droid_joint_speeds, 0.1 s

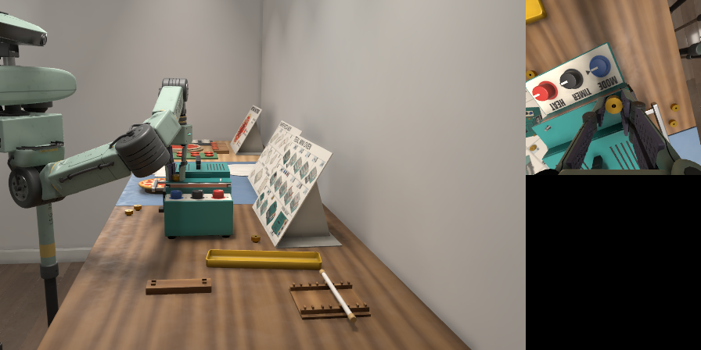R joints 11 106 -61 115 -62 108 -161, 465 287 173, 0 0 -100, -100 -7 0, 24. Torso joints 618. Base. Camera 1209 -1003 473, -34 92 -20, 94 35 2

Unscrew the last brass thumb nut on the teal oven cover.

[0.00, 0.00, 0.00, 0.00, 0.00, 0.00, 0.00, 0.88, 0.000, 0.000, 0.000, 0.00]
